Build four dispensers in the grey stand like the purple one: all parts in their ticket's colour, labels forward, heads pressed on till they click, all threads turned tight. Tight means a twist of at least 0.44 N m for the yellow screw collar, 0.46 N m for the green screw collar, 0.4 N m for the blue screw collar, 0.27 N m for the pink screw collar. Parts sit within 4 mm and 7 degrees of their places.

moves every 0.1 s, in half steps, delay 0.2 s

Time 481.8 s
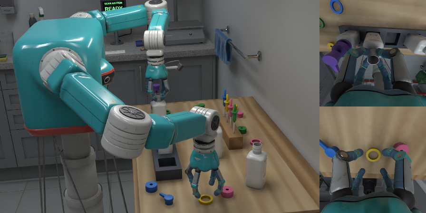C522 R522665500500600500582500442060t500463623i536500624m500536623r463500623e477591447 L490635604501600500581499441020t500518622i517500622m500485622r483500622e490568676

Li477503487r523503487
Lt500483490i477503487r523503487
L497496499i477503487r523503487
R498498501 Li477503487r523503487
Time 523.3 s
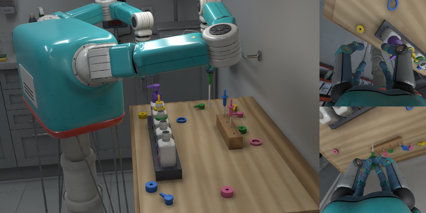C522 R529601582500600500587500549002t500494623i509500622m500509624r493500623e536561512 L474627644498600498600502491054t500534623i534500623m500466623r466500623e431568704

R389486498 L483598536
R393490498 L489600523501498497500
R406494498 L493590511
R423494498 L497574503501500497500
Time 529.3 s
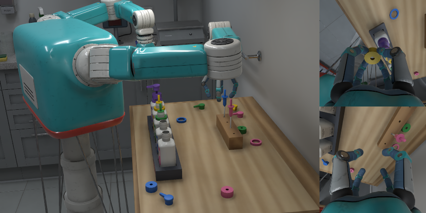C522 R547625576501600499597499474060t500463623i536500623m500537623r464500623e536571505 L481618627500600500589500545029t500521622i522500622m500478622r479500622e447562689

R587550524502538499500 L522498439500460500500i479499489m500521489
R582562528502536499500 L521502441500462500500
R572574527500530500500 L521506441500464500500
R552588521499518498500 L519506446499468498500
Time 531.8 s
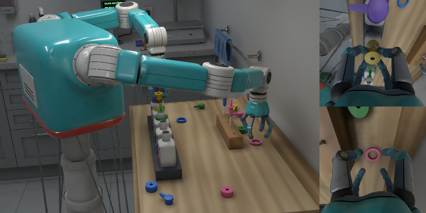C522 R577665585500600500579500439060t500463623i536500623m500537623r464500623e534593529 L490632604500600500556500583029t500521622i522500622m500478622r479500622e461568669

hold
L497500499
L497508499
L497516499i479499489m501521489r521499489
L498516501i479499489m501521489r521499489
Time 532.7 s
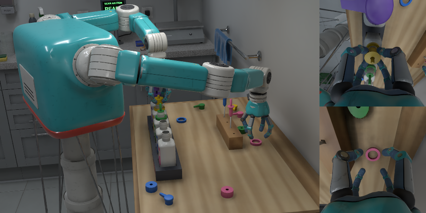C522 R577665585500600500579500439060t500463623i536500623m500537623r464500623e534593529 L490636604500600500558500581029t500521622i522500622m500478622r479500622e461571669

L498502501499588498500i478499489m501522489r521499489
L498500501499596498500i478499489m501522489r521499489
L498500501502598499500i478499489m501522489r521499489
L500500500502598499500i478499489m501522489r521499489
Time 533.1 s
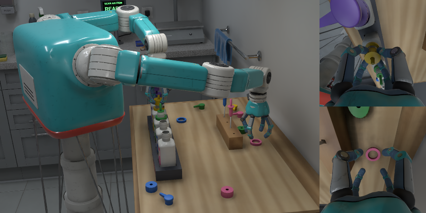C522 R577665585500600500579500439060t500463623i536500623m500537623r464500623e534593529 L490637604500600500592500539029t500521622i522500622m500478622r479500622e461571669

L500500500500598500500i478499489m501522489r521499489
L498500501500596500500i478498489m501522489r521498489
L498500501500596500500i478498489m501522489r521498489
L498500501502598499500i478498489m501522489r521498489
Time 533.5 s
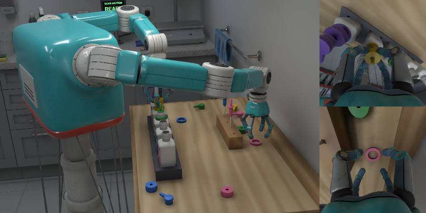C522 R577665585500600500579500439060t500463623i536500623m500537623r464500623e534593529 L490637604500600500595500470029t500521622i522500622m500478622r479500622e461571669

L498498501502598499500i478498489m501522489r521498489
L498500501500598500500i478498489m501522489r521498489
L498500501500596500500i478498489m501522489r521498489
L500500500499596498500i478498489m501522489r521498489
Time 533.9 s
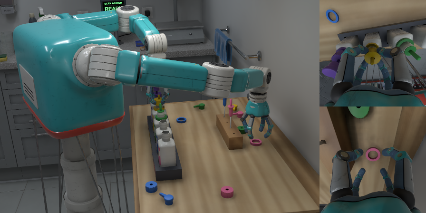C522 R577665585500600500579500439060t500463623i536500623m500537623r464500623e534593529 L490637604500600500552500415029t500521622i522500622m500478622r479500622e461571669

L500500500501596497500i478498489m501522489r521498489
L498500501502596499500i478498489m501522489r521498489
L498500501502596499500t500485493i478498489m501522489r521498489
L498500501500596500500i478498489m501522489r521498489
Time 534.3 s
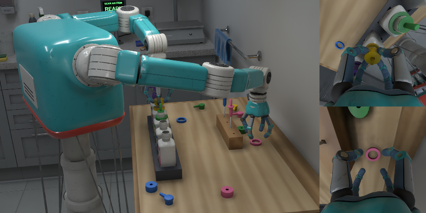C522 R577665585500600500579500439060t500463623i536500623m500537623r464500623e534593529 L490637604500600500476500403029t500521622i522500622m500478622r479500622e461571669

L498500501500596500500i478498489m501522489r521498489
L500500500502596499500i478498489m501522489r521498489
L500500500502596499500i478498489m501522489r521498489
L498500501500596500500i478498489m501522489r521498489
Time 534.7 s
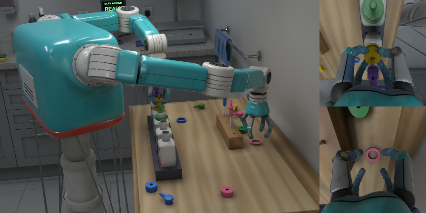C522 R577665585500600500579500439060t500463623i536500623m500537623r464500623e534593529 L490637604500600500418500442029t500521622i522500622m500478622r479500622e461572669

L498500501500596500500t500486493i478498489m501522489r521498489
L500500500499596498500i478498489m501522489r521498489
L499500498501596497500i478498489m501522489r521498489
L497500499502596499500t500485493i478498489m501522489r521498489
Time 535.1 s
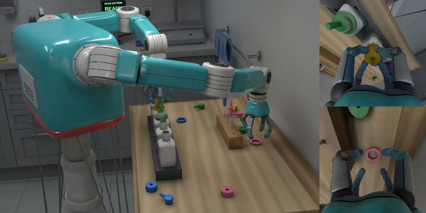C522 R577665585500600500579500439060t500463623i536500623m500537623r464500623e534593529 L490637604500600500400500500029t500521622i522500622m500478622r479500622e461572669

L498500501500596500500i477498488m501522489r522498489
L500500500500572500500i477498488m501523489r522498489
L500500500500534500500i477498488m501523489r522498489
Li477498488m501522489r522498489
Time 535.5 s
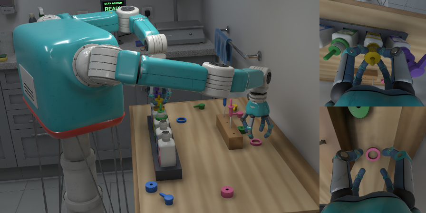C522 R577665585500600500579500439060t500463623i536500623m500537623r464500623e534593529 L490637604500600500423500564029t500521622i522500622m500478622r479500622e461572669

Li477498488m501522489r522498489
Lt500486493i479498489m501521489r520498489
L498500501500500500500t500493497i489499496m501511496r510499496
L498500501500502500500t500501500i500500501m500500501r500500501
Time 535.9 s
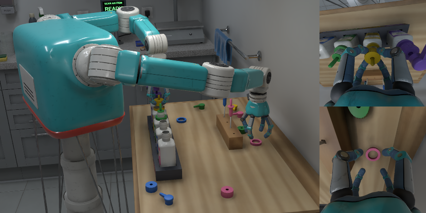C522 R577665585500600500579500439060t500463623i536500623m500537623r464500623e534593529 L490637604500600500429500570029t500521622i522500622m500478622r479500622e461572669

Lt500502500i501500500m500499500r499500500
Lt500503500i502500500m500497500r497500500
L497500499502484499500t500503500i503500499m500497499r496500499
L497500499500458500500t500503500i504500500m500496500
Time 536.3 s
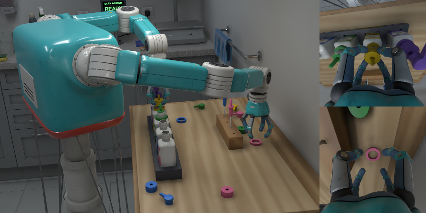C522 R577665585500600500579500439060t500463623i536500623m500537623r464500623e534593529 L490637604500600500429500570035t500524623i524500623m500476623r477500623e461572669

L499498498500428500500i503500500m500497500r497500500
L499496498500402500500
L497496499500388500500t500502500i501500500r498500500
L497496499500384500500i501500500m500499500
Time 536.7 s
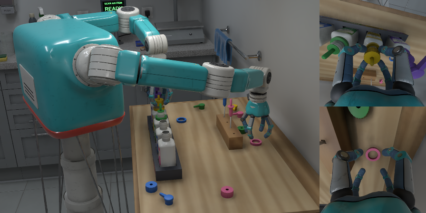C522 R577665585500600500579500439060t500463623i536500623m500537623r464500623e534593529 L490637604500600500405500530040t500526623i527500623m500473623r474500622e461572669

L498498501500382500500m500499500r498500500
L497498499500384500500i501500500
L497498499500384500500
L497496499500384500500
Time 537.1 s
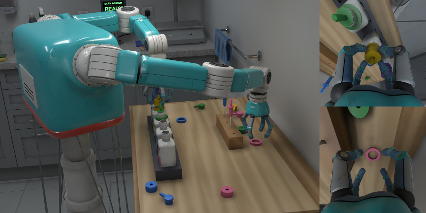C522 R577665585500600500579500439060t500463623i536500623m500537623r464500623e534593529 L490637604500600500415500447042t500528623i528500623m500472623r472500622e461572669

L499496498500384500500
L500498500500384500500
L497498499500382500500
L497498499500382500500
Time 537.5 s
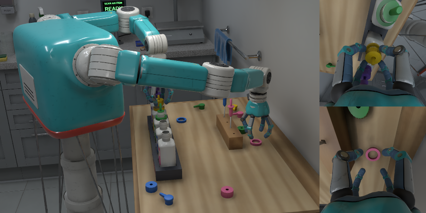C522 R577665585500600500579500439060t500463623i536500623m500537623r464500623e534593529 L490637604500600500495500400043t500528623i528500623m500472623r472500622e461572669

L497498499500384500500
L497498499500384500500
L497498499500384500500
L500496500500384500500
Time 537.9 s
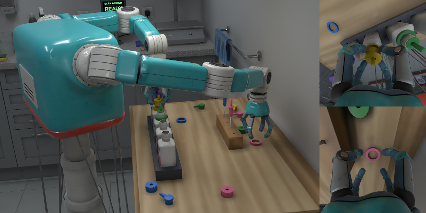C522 R577665585500600500579500439060t500463623i536500623m500537623r464500623e534593529 L490637604500600500573500432043t500528623i528500623m500472623r472500622e461572669

L500496500500384500500
L497498499500384500500
L497498499500382500500
L497498499500382500500
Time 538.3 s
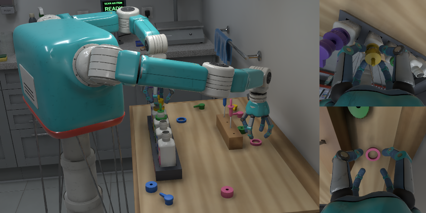C522 R577665585500600500579500439060t500463623i536500623m500537623r464500623e534593529 L490637604500600500599500510043t500528623i528500623m500472623r472500622e461572669

L497498499500384500500
L497498499500384500500
L500496500500384500500t500496500i496500500m500504500r503500500
L499496498500384500500
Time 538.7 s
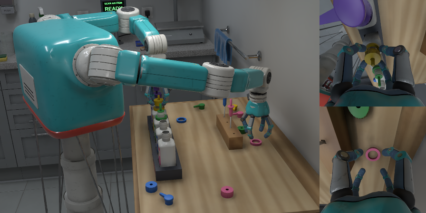C522 R577665585500600500579500439060t500463623i536500623m500537623r464500623e534593529 L490637604500600500557500582043t500528623i528500623m500472623r472500622e461572669

L497498499500414500500i496500500m500504500
L497498499500460500500t500496500i496500500m500504500r503500500
Lr503500500
Lr503500500
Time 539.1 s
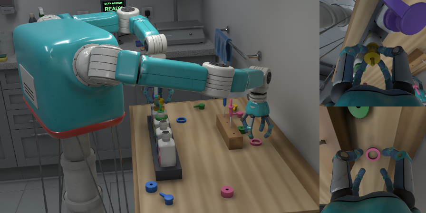C522 R577665585500600500579500439060t500463623i536500623m500537623r464500623e534593529 L490637604500600500511500599034t500523623i524500623m500476623r475500622e461573669

Lt500498499i495500498m500505498r503500499
L499498498500516500500t500494497i489500495m500512495r509500496
L499498498500542500500t500489495i483500492m500518492r515500493
L497498499500572500500t500489495r515500493
L498496501500598500500t500489495i484500493m500517492r515500494
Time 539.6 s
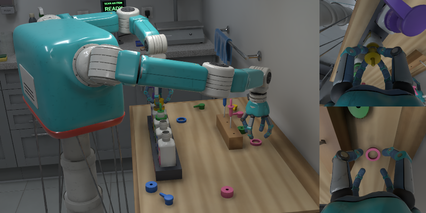C522 R577665585500600500579500439060t500463623i536500623m500537623r464500623e534593529 L490637604500600500524500597030t500522622i521500622m500478622r478500622e461573669

L498496501500612500500m500517492
L497496499500616500500
L497498499499616498500
L499498498499616498500
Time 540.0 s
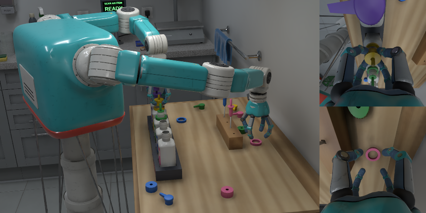C522 R577665585500600500579500439060t500463623i536500623m500537623r464500623e534593529 L490637604500600500579500561030t500521622i521500622m500478622r478500622e461573669

L499498498502616499500
L497498499502618499500
L498498501500618500500
L498498501499616498500
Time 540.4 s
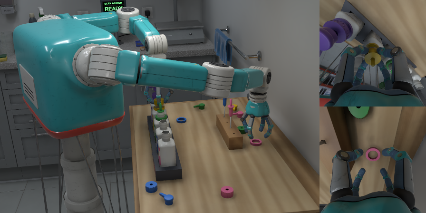C522 R577665585500600500579500439060t500463623i536500623m500537623r464500623e534593529 L490638604500600500598500480030t500521622i521500622m500478622r478500622e461573669

L498498501499616498500t500490496i486500494m500516493r513500495
L497498499502616499500
L499496498502616499500
L499496498500618500500
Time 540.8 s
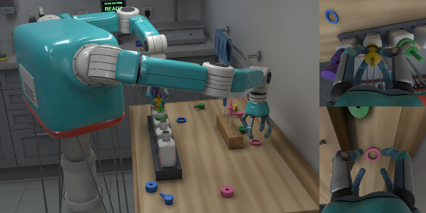C522 R577665585500600500579500439060t500463623i536500623m500537623r464500623e534593529 L490638604500600500539500408030t500521622i521500622m500478622r478500622e461573669

L500498500500618500500
L498498501499616498500
L497498499499616498500
L497498499502616499500
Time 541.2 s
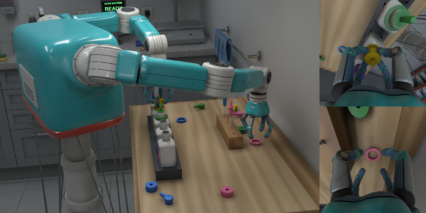C522 R577665585500600500579500439060t500463623i536500623m500537623r464500623e534593529 L490638604500600500465500406030t500521622i521500622m500478622r478500622e461573669

L499498498502618499500
L499498498500618500500
L498498501500616500500
L498496501499616498500m500515493
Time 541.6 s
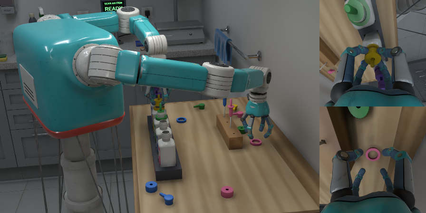C522 R577665585500600500579500439060t500463623i536500623m500537623r464500623e534593529 L490638604500600500406500465030t500521622i521500622m500478622r478500622e461572669

L499498498499616498500t500495498i493500498m500507497r506500498
L499498498502616499500t500501500i500500501m500500501r499500500
L497498499502588499500t500502500i502500500m500498500r498500500
L497498499500542500500t500503500i503500500m500497500r497500500
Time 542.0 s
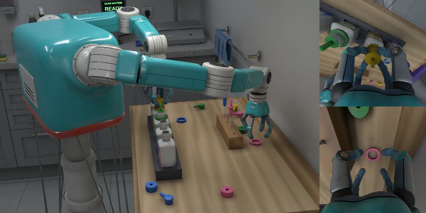C522 R577665585500600500579500439060t500463623i536500623m500537623r464500623e534593529 L490638604500600500412500548030t500522622i522500622m500478622r478500622e461572669

L498498501500494500500t500503500i503500499m500497499r497500500
L500496500500458500500
L499496498500428500500r499500500
L497498499500402500500m500499500
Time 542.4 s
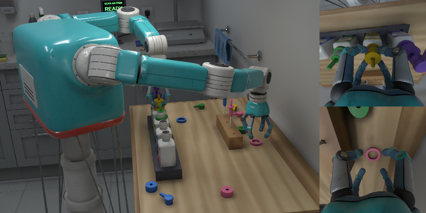C522 R577665585500600500579500439060t500463623i536500623m500537623r464500623e534593529 L490638604500600500424500565037t500525622i525500622m500475622r474500622e461572669

L497498499500388500500
L497498499500384500500
L499496498500384500500
L497496499500384500500i501500500m500499500
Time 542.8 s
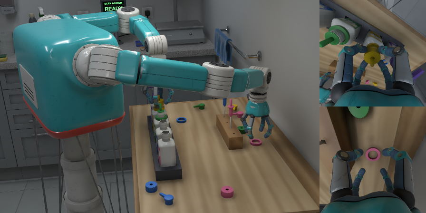C522 R577665585500600500579500439060t500463623i536500623m500537623r464500623e534593529 L490638604500600500400500498039t500526622i526500622m500474622r474500622e461572669

L497498499500384500500t500501500
L498498501500384500500
L500498500500382500500
L499498498500382500500i501500501m500499501r499500501
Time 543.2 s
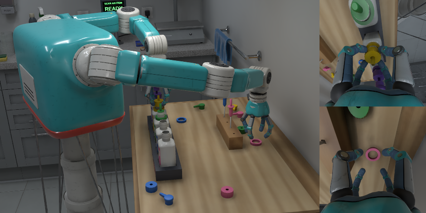C522 R577665585500600500579500439060t500463623i536500623m500537623r464500623e534593529 L490638604500600500436500423040t500526622i526500622m500473622r474500622e461573669

L497498499500384500500
L497496499500384500500t500501501i501500501r498500501
L497496499500384500500i501500500
L497498499500384500500i501500500
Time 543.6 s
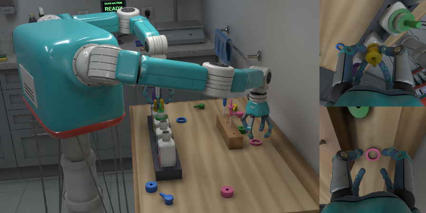C522 R577665585500600500579500439060t500463623i536500623m500537623r464500623e534593529 L490638604500600500517500401041t500527622i528500623m500472623r473500623e461573669

L497498499500384500500t500501500m500499500
L500498500500384500500
L500496500500384500500
L497496499500384500500
